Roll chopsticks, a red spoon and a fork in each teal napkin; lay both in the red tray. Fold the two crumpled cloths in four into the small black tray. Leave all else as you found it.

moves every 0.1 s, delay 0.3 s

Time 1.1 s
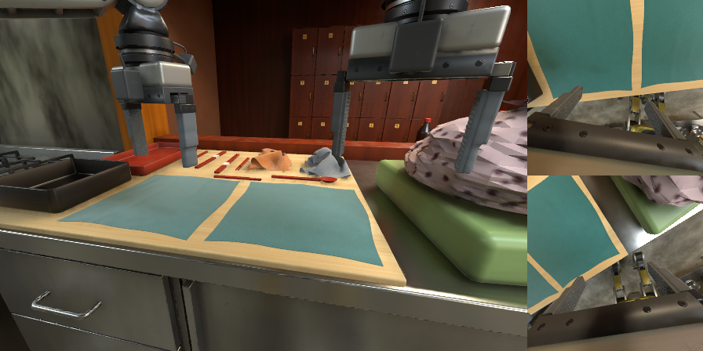C520 R536519309500600500583500445110e553482241 L461525334500600500583500445110e409488287 E532520

hold
E497510
E491534
E481567
E472599
E466620
E465624
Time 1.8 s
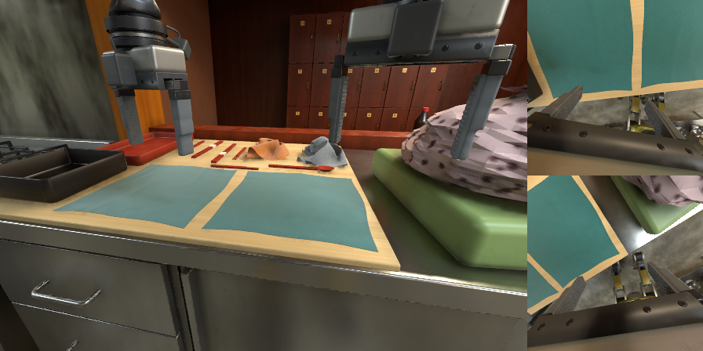C530 R532515311500600500586500449110e552478244 L456521332500600500586500449110e407484283 E529529

E469611
E477583
hold
hold
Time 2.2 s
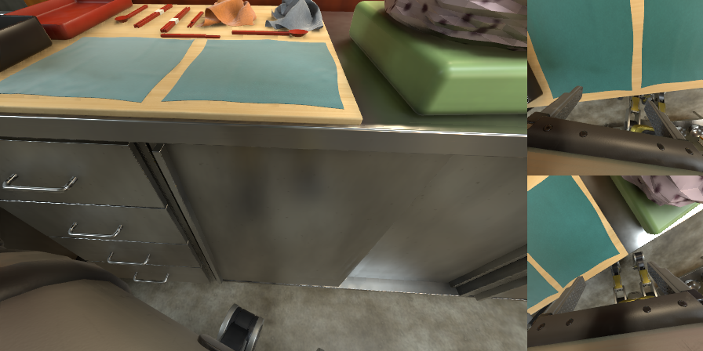C556 R520505319500600500592500461110e550468255 L442511330500600500592500461110e400474274 E522555

hold
hold
hold
hold
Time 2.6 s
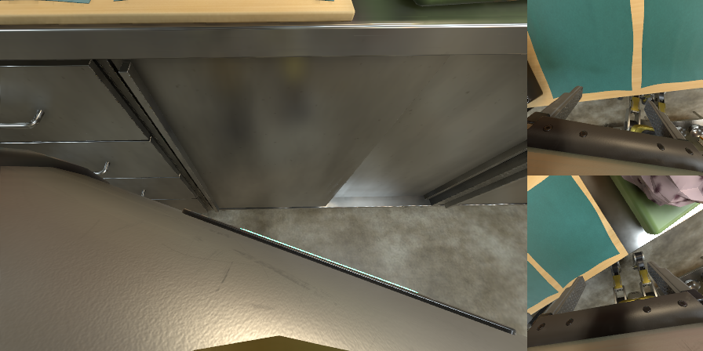C565 R516502322500600500594500465110e549465260 L438508329500600500594500465110e398471272 E520565

hold
B500500501
B500500504
B500500509
B500500516
B500500522
B500500527
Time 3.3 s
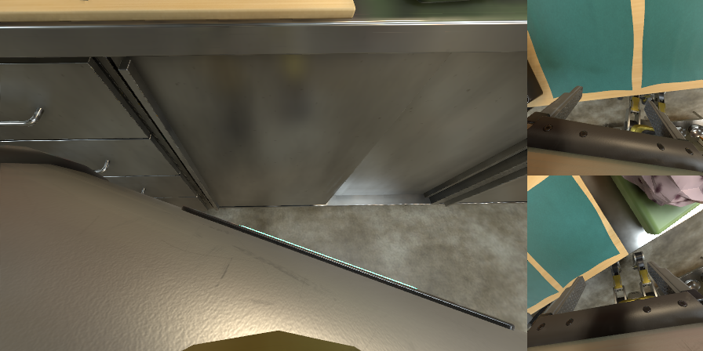C565 R516502322500600500594500465110e549465260 L438508329500600500594500465110e398471272 E519565

B500500532
R499500500 L499500500 B500500538
B500500543
B500500548
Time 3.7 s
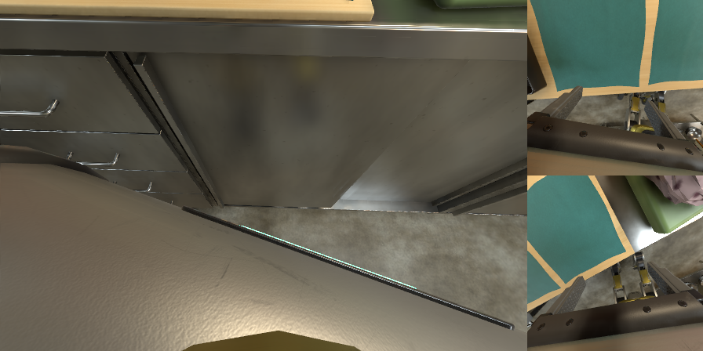C565 R516502322500600500594500465110e549465260 L438508329500600500594500465110e398471272 E519565

L500500499 B500500553
B500500558
B500500562
B500500566
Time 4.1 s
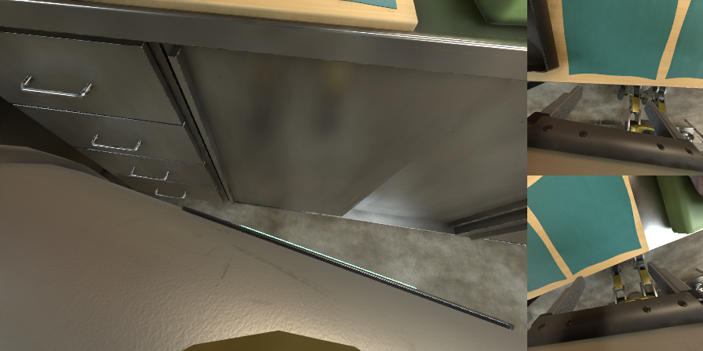C565 R516502322500600500594500465110e548465260 L437508329500600500594500465110e398471271 E519565

B500500569
B500500572
B500500575
R499500500 L499500500 B500500578
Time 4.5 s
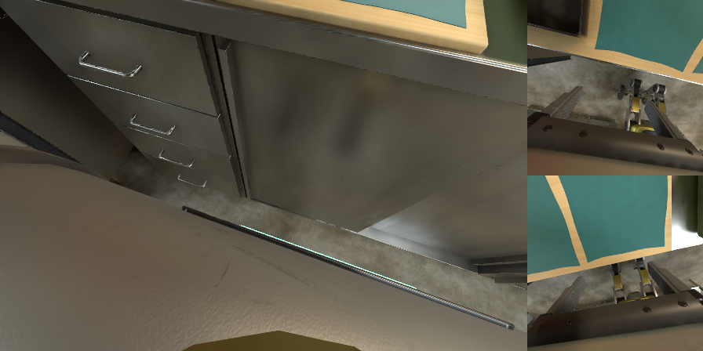C565 R516502322500600500594500465110e548465260 L437508329500600500594500465110e398471271 E519565

B500500581
B500500583
B500500584
B500500585
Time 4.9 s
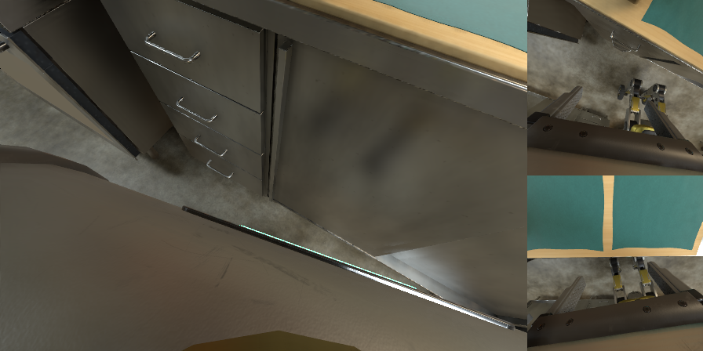C565 R515502322500600500594500465110e548465260 L437508329500600500594500465110e398471271 E519565

B500500586
B500500587
B500500586
B500500586
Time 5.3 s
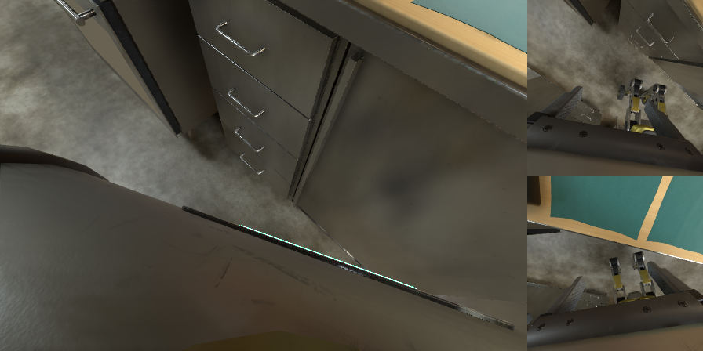C565 R515502322500600500594500465110e547465262 L437508329500600500594500465110e396471268 E519565

B500500585
B500500584
B500500582
B500500580
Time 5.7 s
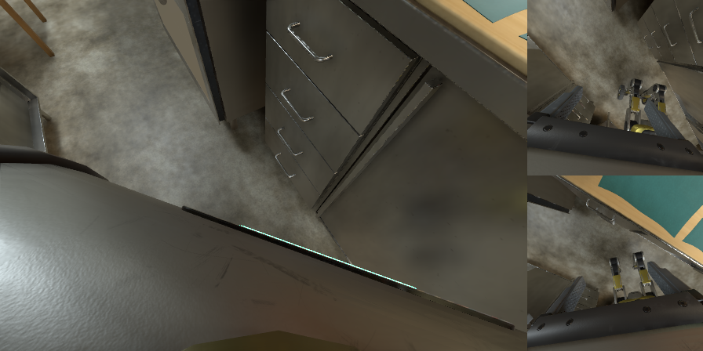C565 R515502322500600500594500465110e548465260 L437508329500600500594500465110e398471271 E519565

B500500578
B500500576
B500500573
B500500569
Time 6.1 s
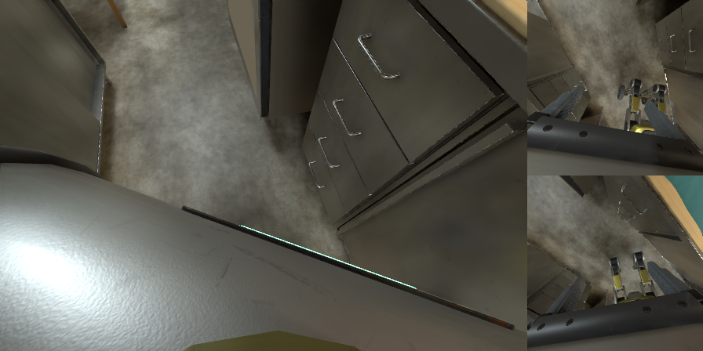C565 R515502322500600500594500465110e548465260 L437508329500600500594500465110e398471271 E519565

B500500565
R501500500 L501500500 B500500561
B500500557
B500500552
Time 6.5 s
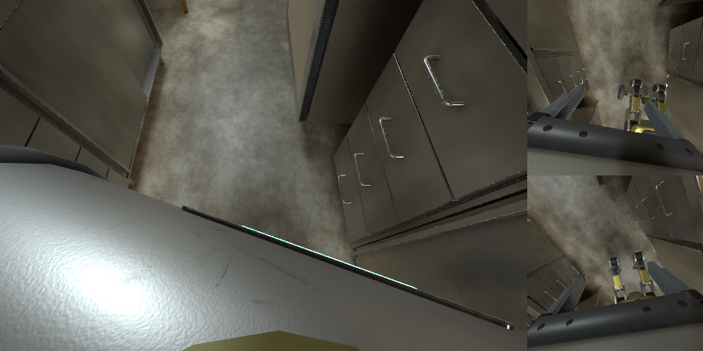C565 R515502322500600500594500465110e547465262 L437508329500600500594500465110e397471269 E520565

B500500548
B500500543
B500500537
B500500532
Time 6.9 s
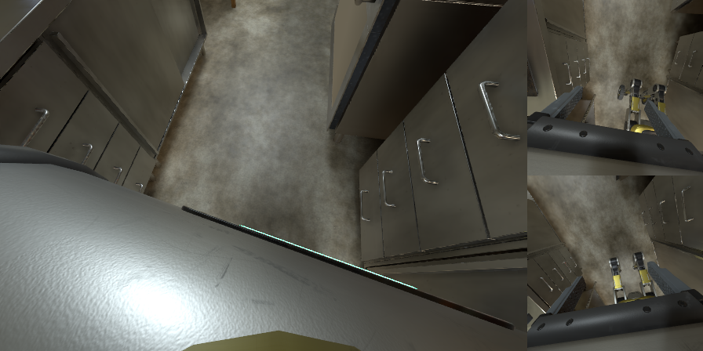C565 R515502322500600500594500465110e548465261 L437508329500600500594500465110e397471270 E520565

B500500527
B500500521
R501500500 L501500501 B500500515
B500500509
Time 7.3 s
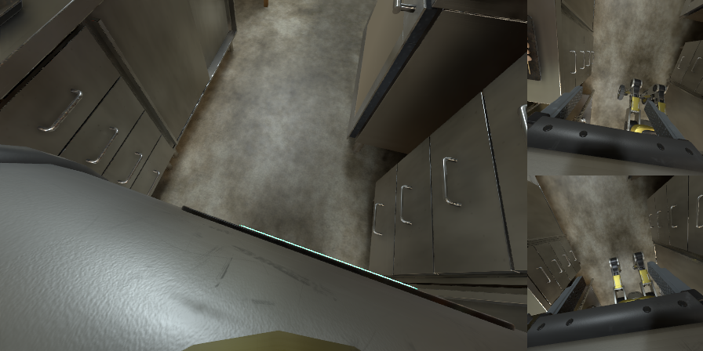C565 R515502322500600500594500465110e548465261 L437508329500600500594500465110e397471270 E519565

B501500504
B509500501
B524500500
B540500500
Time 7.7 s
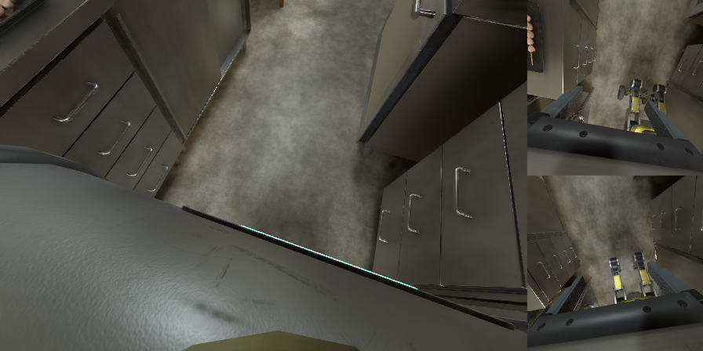C565 R516502322500600500594500465110e549465261 L438508330500600500594500465110e398471272 E520565

B550500500
B552500500
B547500500
B535500500
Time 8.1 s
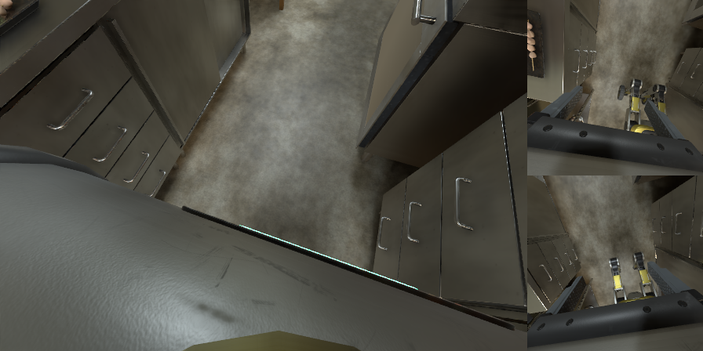C565 R516502322500600500594500465110e549465260 L438508330500600500594500465110e398471272 E520565

B518500500
B504500499
B499500494
B500500486
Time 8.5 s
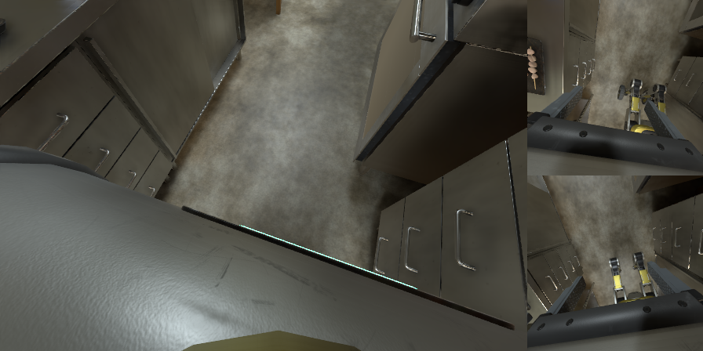C566 R516503322500600500594500465110e548465260 L438509329500600500594500465110e398471271 E519565

B502500479
R501500500 L501500501 B504500472
B505500466
B505500460
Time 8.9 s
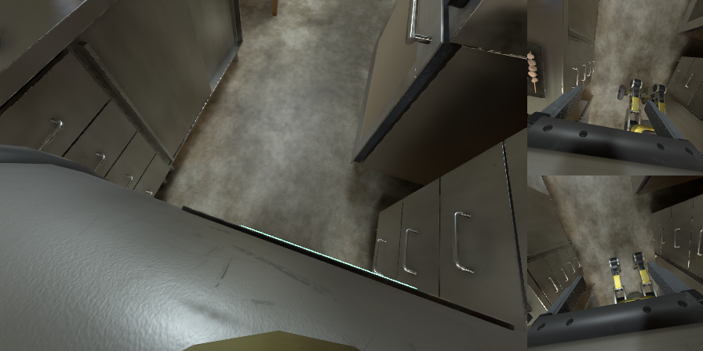C565 R516502322500600500594500465110e549465260 L438508330500600500594500465110e399471273 E520565

R501500500 L501500500 B506500454
B507500448
B507499442
B507499437
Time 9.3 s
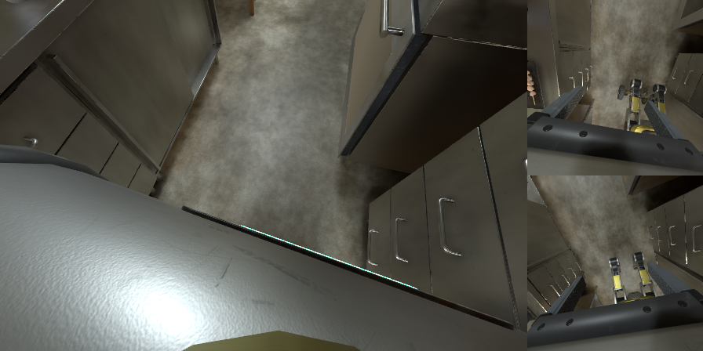C565 R516502322500600500594500465110e549465260 L438508330500600500594500465110e399471272 E520565

B508499433
B509500429
B509500426
R501500500 B509499423
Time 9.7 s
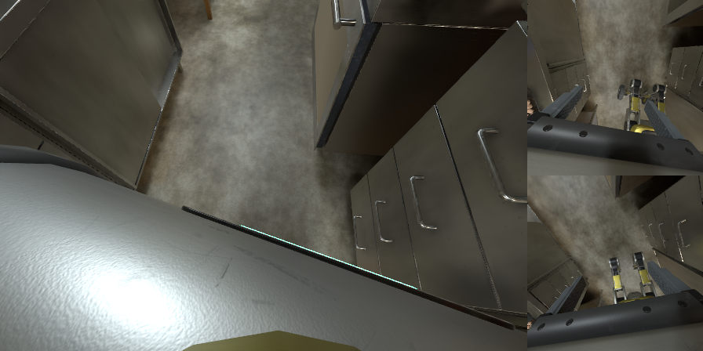C565 R516502322500600500594500465110e550465259 L438508330500600500594500465110e400471275 E519565

L501500500 B510499420
B510499417
B510499416
B510499415
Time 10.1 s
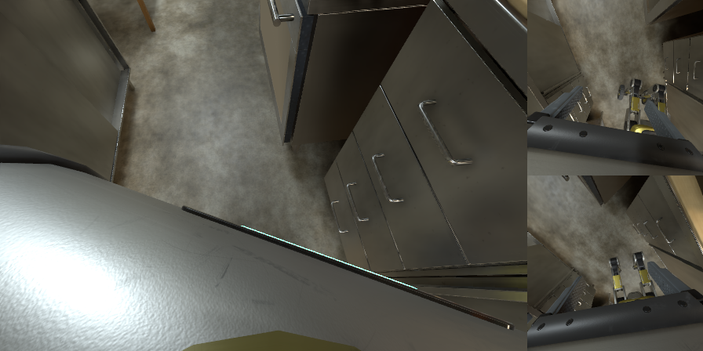C565 R516502322500600500594500465110e549465260 L438508330500600500594500465110e399471272 E520565

B510500415
B510500415
B510499416
B510499417
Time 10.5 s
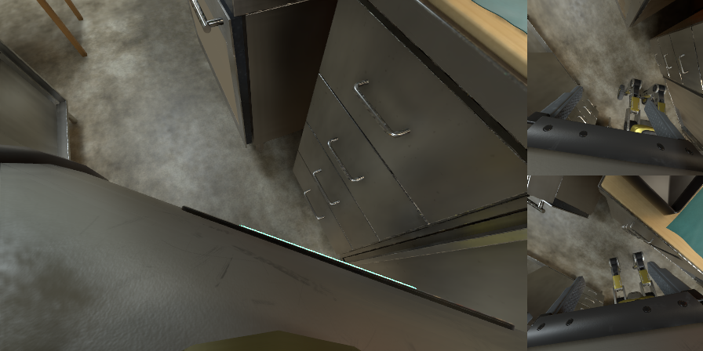C565 R516502322500600500594500465110e549465260 L438508330500600500594500465110e399471272 E519565

B510499419
B510499422
B509499425
B508500428
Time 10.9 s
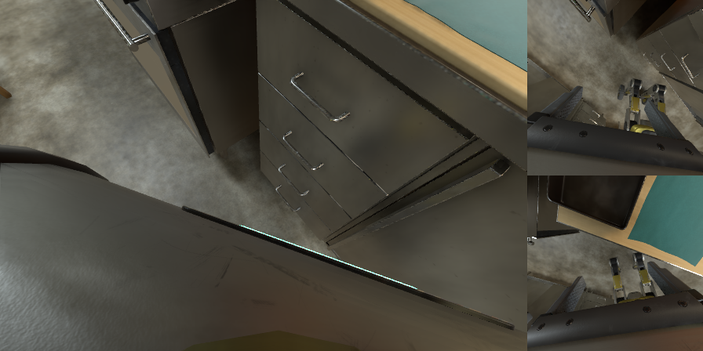C565 R516502322500600500594500465110e549465260 L438508330500600500594500465110e399471272 E519565

B508500432
L499500500 B508500437
B507499442
B506499447
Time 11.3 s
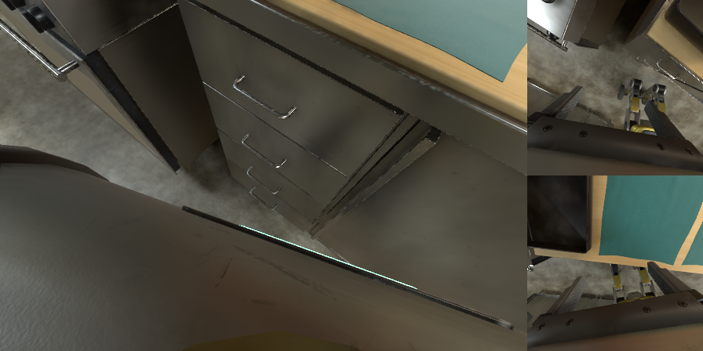C565 R516502322500600500594500465110e550465259 L438508330500600500594500465110e400471275 E519565

R499500500 B506500452
B505500458
L499500500 B504500465
B503500471
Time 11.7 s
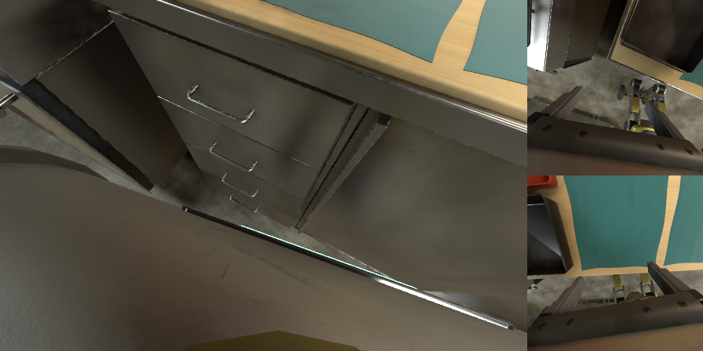C565 R516502322500600500594500465110e549465260 L438508330500600500594500465110e398471272 E519565

B503500478
R499500500 B502500485
L499500499 B501500492
hold
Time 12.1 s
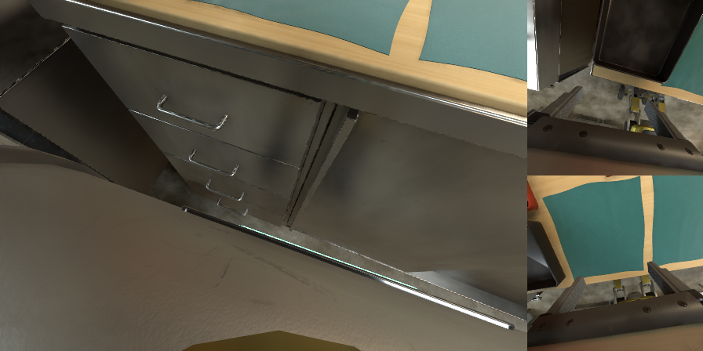C565 R516502322500600500594500465110e549465260 L438508330500600500594500465110e398471272 E519565

hold
B501500500
B503500500
B504500500
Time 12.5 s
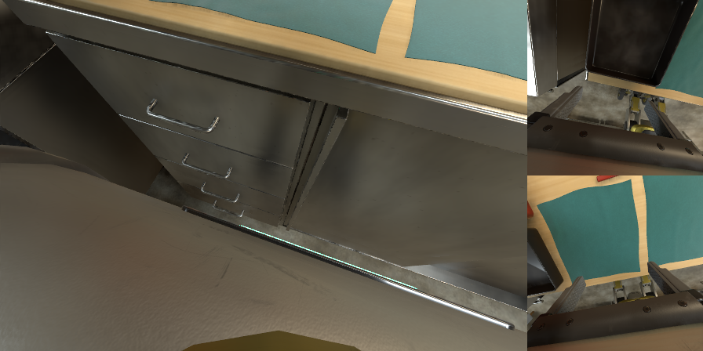C565 R516502322500600500594500465110e549465260 L438508329500600500594500465110e398471272 E519565

B504500500
B504500500
B504500500
B505500500
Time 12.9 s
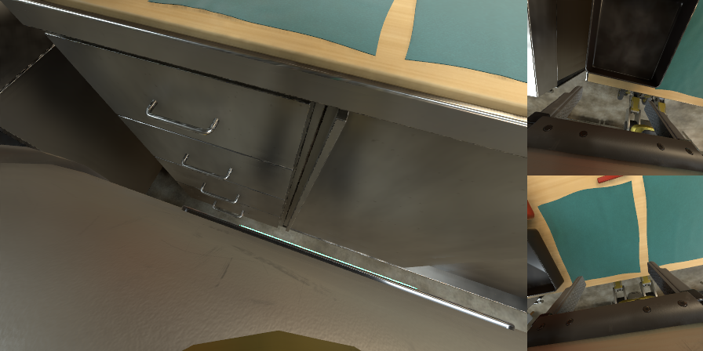C565 R516502322500600500594500465110e549465260 L438508329500600500594500465110e398471271 E519565

B505500500
B498500502
B493500505
B491500506
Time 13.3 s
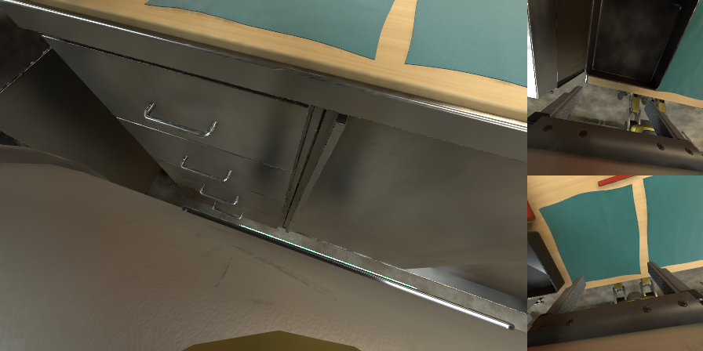C565 R516502322500600500594500465110e549465260 L438508329500600500594500465110e398471272 E519565

hold
hold
hold
hold
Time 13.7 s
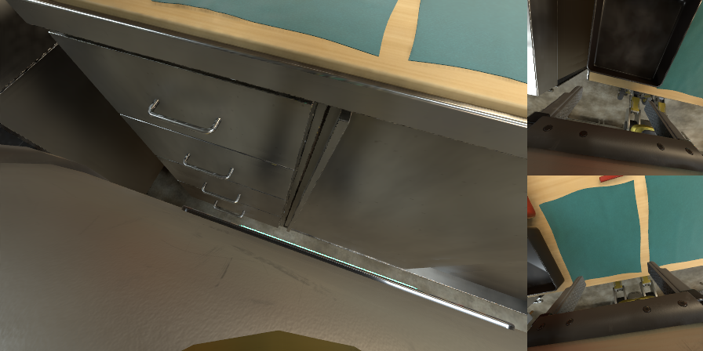C565 R516502322500600500594500465110e549465261 L438508329500600500594500465110e398471272 E520565

hold
hold
hold
hold
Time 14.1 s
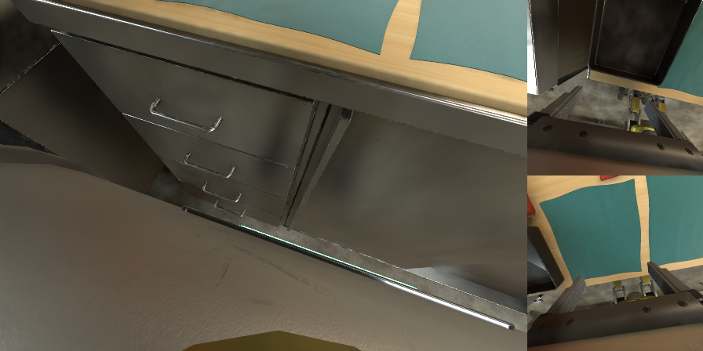C565 R516502322500600500594500465110e549465260 L438508329500600500594500465110e398471272 E519565

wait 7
B498500500
B496500500
B495500500
B495500500
B501500500 E498498
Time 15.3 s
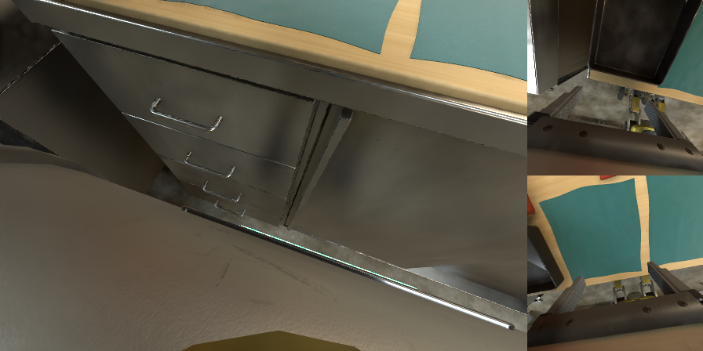C565 R516502322500600500594500465110e549465260 L438508329500600500594500465110e398471271 E519565

E485481
E463453
E441425
E431411
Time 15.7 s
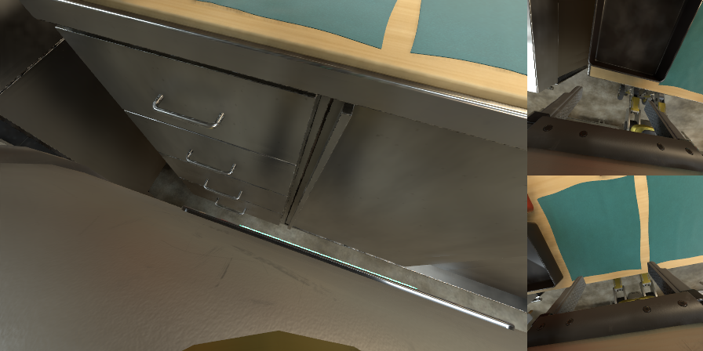C564 R515503322500600500594500467110e548465261 L436509328500600500594500467110e398471270 E519564

E439421
E460448
hold
hold
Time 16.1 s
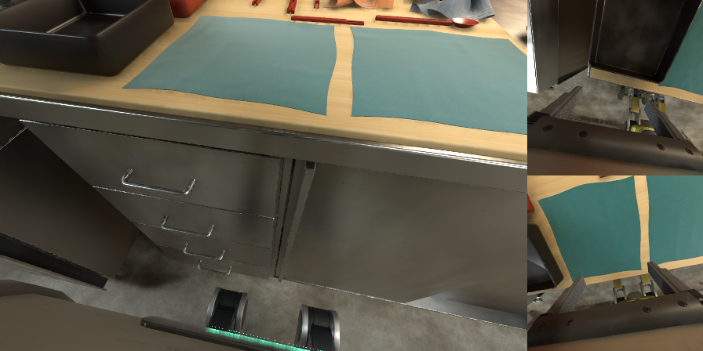C548 R495508320500600500599500488110e541471267 L417514309500600500599500488110e392477243 E506547

hold
hold
hold
hold
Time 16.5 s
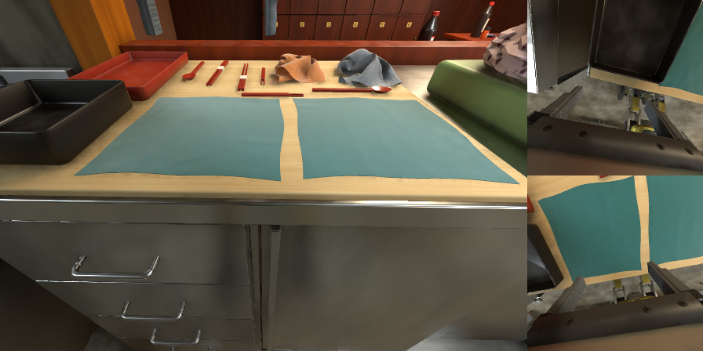C540 R486511318500600500600500498110e537474270 L409517299500600500600500498110e391480232 E500540

hold
R500496500e500496500 L500496500e500496500
R500489500e500489500 L500489500e500489500
R500483500e500482500 L500483500e500482500
R500478500e500479500 L500478500e500479500
R500473500e498479500 L500473500e502477501
R500474500e498480500 L500474500e502477501
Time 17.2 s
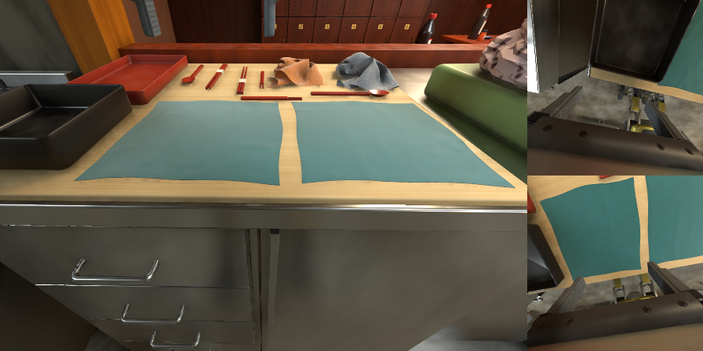C540 R486511318500600500600500498110e537473270 L409517299500600500600500498110e391478231 E500540

R500478500e499480500 L500478500e501479500
R500480500e500480500 L500480500e500480500
R500481500e501480500 L500481500e499480500
R500480500e500480500 L500480500e500480500
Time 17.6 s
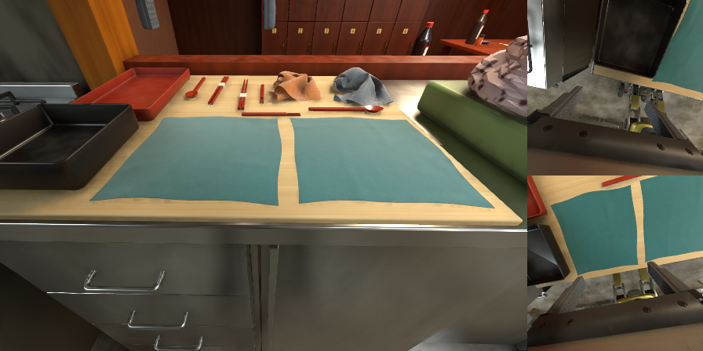C540 R486509318500600500600500498110e536474270 L409515299500600500600500498110e391479232 E500540

R500481500e500480500 L500481500e499480500
R500481500e500480500 L500481500e500480500
R500481500e500480500 L500481500e500480500
R500480500e500480500 L500480500e500480500
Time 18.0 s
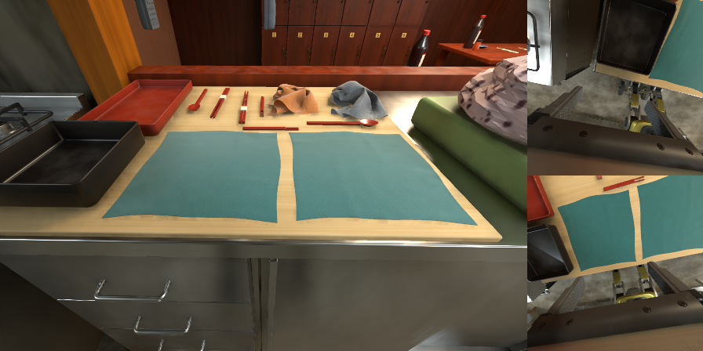C540 R486509318500600500600500498110e536473270 L409515299500600500600500498110e391478232 E500540

R500480500e500480500 L500480500e499480500
R500484500e502479500 L500484500e498481499
R500490500e503482500 L500490500e498485499
hold
